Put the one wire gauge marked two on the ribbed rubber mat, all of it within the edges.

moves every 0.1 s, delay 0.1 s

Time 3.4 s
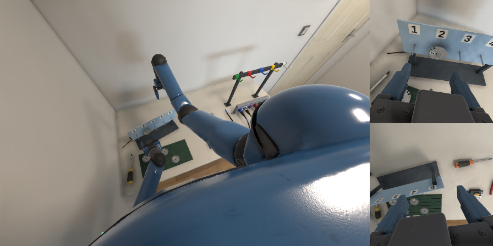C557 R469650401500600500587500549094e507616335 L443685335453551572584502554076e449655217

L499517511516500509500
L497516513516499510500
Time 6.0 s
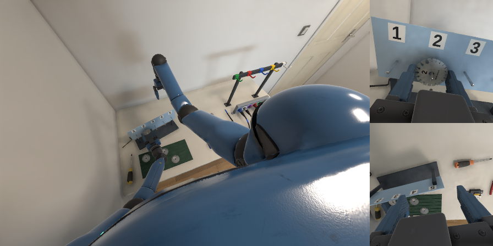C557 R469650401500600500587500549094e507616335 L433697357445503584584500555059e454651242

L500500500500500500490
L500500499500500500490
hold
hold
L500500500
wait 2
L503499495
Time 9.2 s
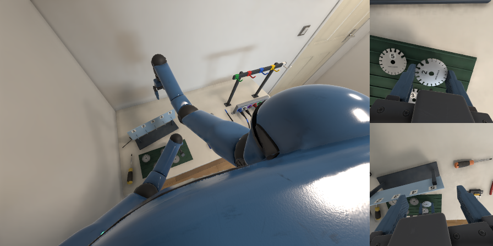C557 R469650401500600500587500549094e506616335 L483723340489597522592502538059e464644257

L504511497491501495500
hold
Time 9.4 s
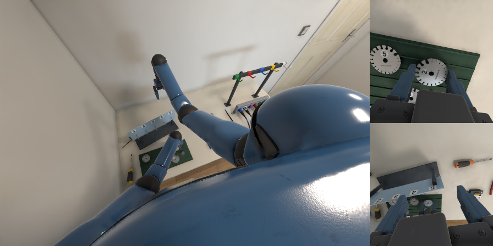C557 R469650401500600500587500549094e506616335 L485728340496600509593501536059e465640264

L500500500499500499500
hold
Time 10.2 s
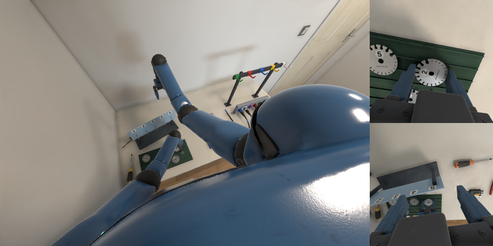C557 R469650401500600500587500549094e506616335 L485730339498600505593500536059e465638267

L501503500
L500504500
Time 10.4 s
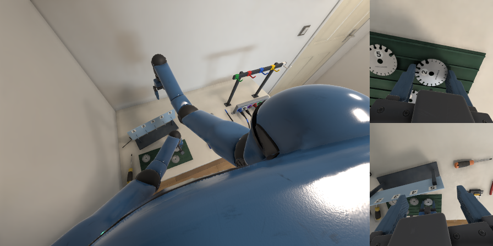C557 R469650401500600500587500549094e506616335 L485731339498600505593500536059e465637267

L500504500
L500500500
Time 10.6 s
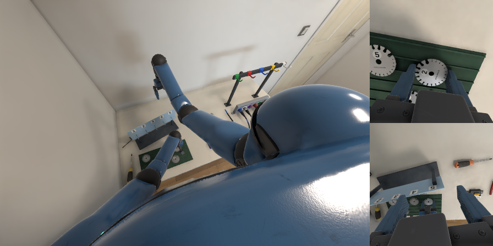C557 R469650401500600500587500549094e506616335 L486732339498600505593500536059e466637268

hold
hold
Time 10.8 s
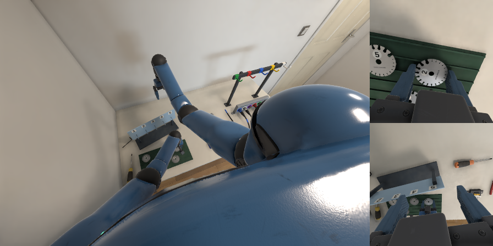C557 R469650401500600500587500549094e506616335 L486732340498600505593500536059e466637269

hold
hold
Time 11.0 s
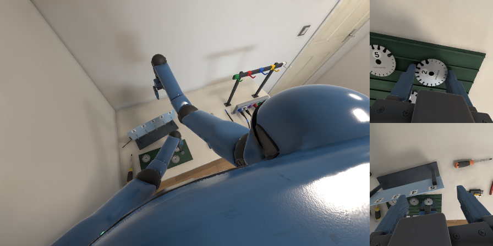C557 R469650401500600500587500549094e507616335 L486732339498600505593500536059e466637268

hold
L499500499500500500511
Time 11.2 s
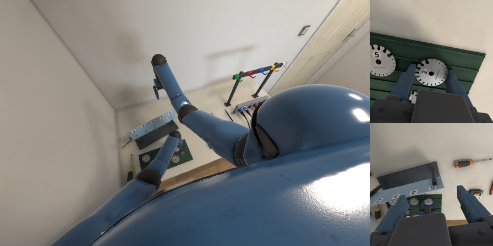C557 R469650401500600500587500549094e506616335 L486732339498600505593500536059e466637268

hold
hold
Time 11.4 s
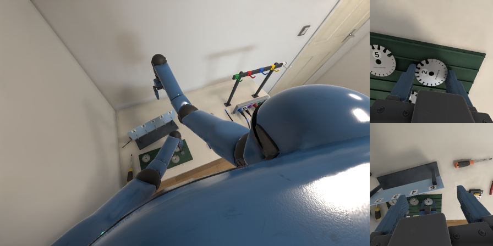C557 R469650401500600500587500549094e506616335 L486732339498600505593500536059e465637268

hold
hold
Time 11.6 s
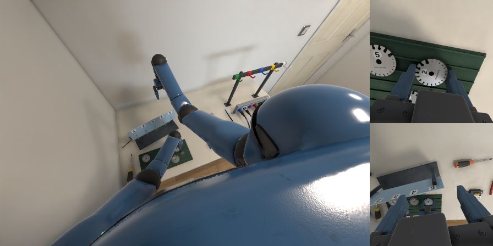C557 R469650401500600500587500549094e506616335 L485732339498600505593500536059e465637268

hold
L501496500
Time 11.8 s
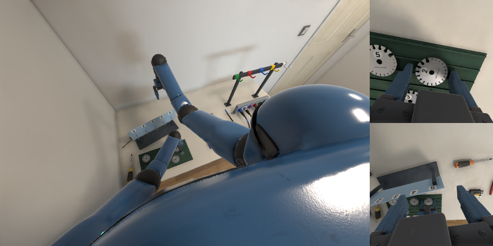C557 R469650401500600500587500549094e507616335 L485732339498600505593500536070e465637268

L501488500
L501478499
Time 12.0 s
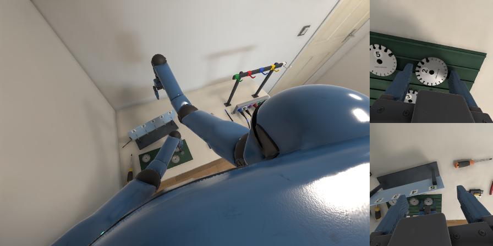C557 R469650401500600500587500549094e506616335 L486731339498600505593500536070e465638267

L502470497
L503465495
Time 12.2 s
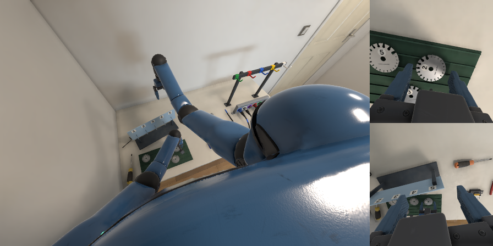C557 R469650401500600500587500549094e506616335 L486726339498600505593500536070e464640264

L504463493
L505466492
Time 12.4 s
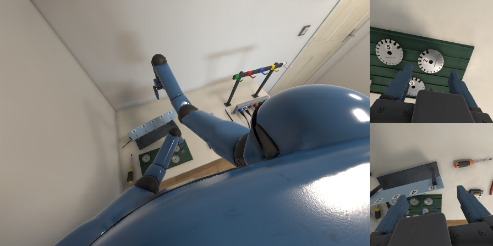C557 R469650401500600500587500549094e507616335 L486719338498600505593500536070e464642261

L505474493
L503483495
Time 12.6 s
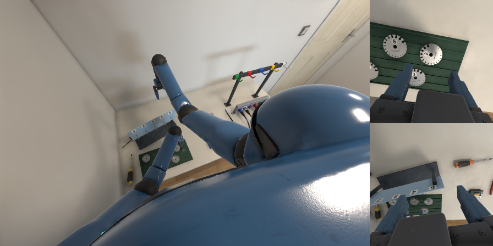C557 R469650401500600500587500549094e507616335 L487711337498600505593500536070e463644258

L502493497
hold
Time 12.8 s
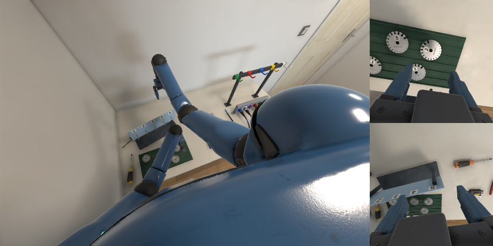C557 R469650401500600500587500549094e506616335 L488707335498600505593500536070e463644257

L500500500
hold
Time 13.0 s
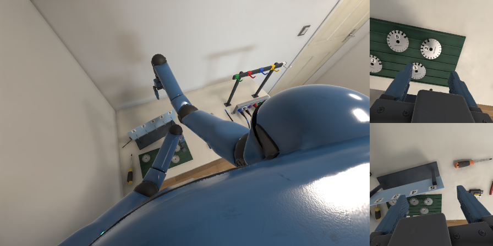C557 R469650401500600500587500549094e506616335 L488707335498600505593500536070e463644256

hold
hold
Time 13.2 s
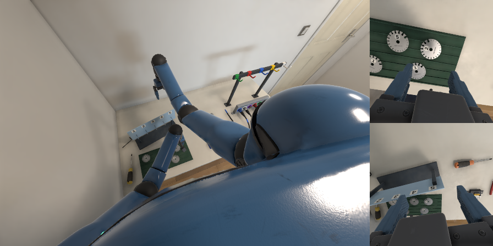C557 R469650401500600500587500549094e507616335 L488707335498600505593500536070e463644257

hold
hold
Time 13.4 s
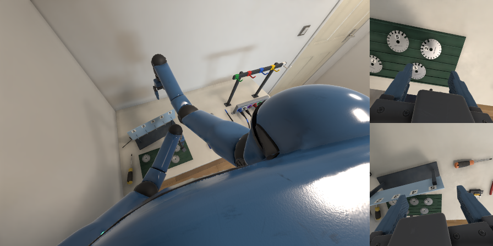C557 R469650401500600500587500549094e506616335 L488707335498600505593500536070e463644257

hold
hold
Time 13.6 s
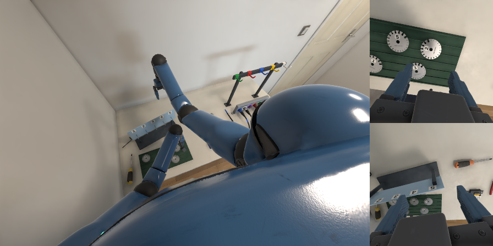C557 R469650401500600500587500549094e506616335 L488707335498600505593500536070e463644257

hold
hold
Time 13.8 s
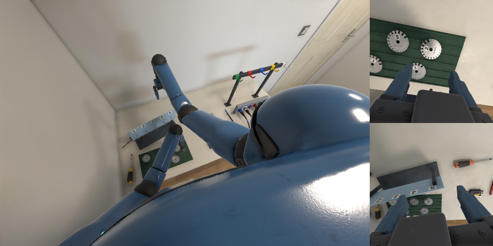C557 R469650401500600500587500549094e506616335 L488707335498600505593500536070e463644257

done
